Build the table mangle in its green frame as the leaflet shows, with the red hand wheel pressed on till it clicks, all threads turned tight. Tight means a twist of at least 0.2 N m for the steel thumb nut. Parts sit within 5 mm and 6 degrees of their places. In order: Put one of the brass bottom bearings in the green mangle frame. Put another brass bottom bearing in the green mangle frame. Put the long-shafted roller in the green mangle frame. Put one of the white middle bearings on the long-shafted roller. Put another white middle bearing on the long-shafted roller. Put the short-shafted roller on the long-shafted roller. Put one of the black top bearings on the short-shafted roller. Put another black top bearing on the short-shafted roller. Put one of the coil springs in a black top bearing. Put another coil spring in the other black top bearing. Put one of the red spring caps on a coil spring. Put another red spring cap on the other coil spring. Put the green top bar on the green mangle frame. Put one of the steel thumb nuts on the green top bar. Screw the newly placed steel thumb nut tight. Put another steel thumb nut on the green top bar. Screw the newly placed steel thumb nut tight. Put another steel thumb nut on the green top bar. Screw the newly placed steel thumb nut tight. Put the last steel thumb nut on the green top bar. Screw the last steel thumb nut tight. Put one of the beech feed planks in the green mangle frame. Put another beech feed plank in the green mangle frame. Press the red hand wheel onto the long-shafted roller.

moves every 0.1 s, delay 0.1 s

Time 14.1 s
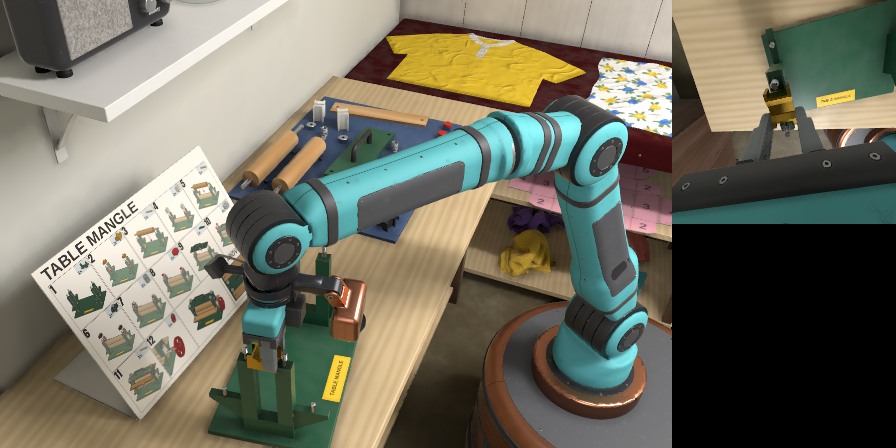C538 R481687413499600501521499598029

R501515501502500509500
R501512501503500515500
R501510501504500520500
R501509501505500521500
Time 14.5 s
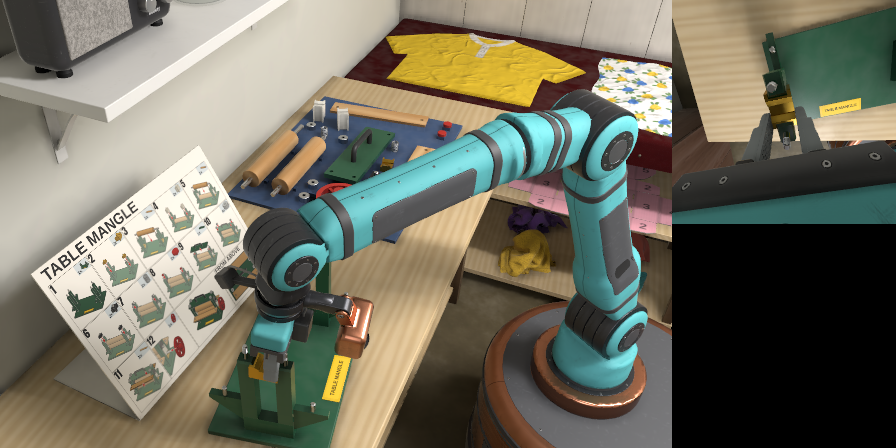C538 R481693413484599504522500598029

R501509501505500522500
R501510501505500521500
R500510501505500521500
R501509501505500521500
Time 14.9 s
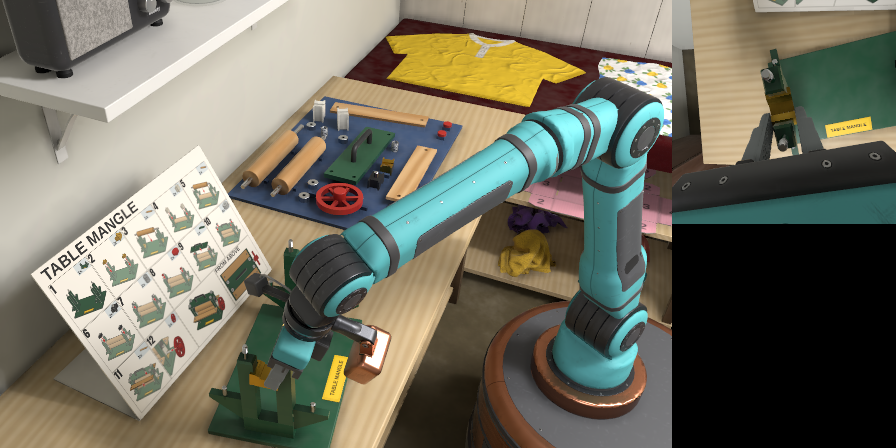C538 R480697413462592509522500598029

R500510501505500521500
R501510501504500521500
R502514501503500516500
R502519500502500510500
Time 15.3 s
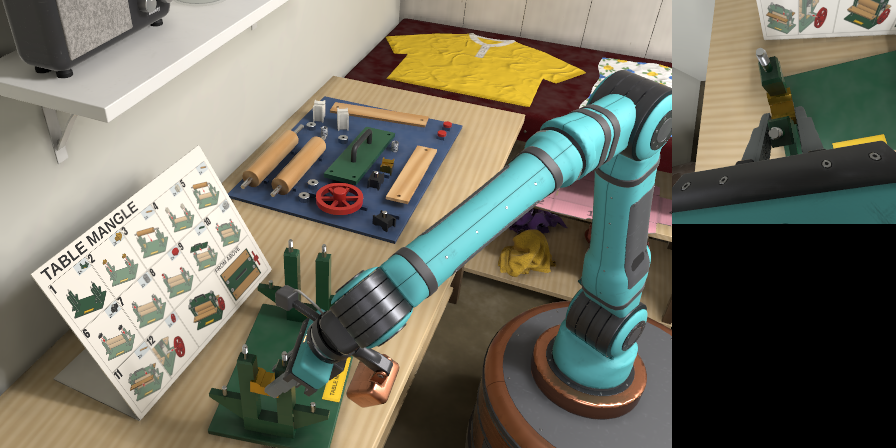C538 R480701413439578514522500598029

R502523500
R501526501501500502500
R501525501
R502523501
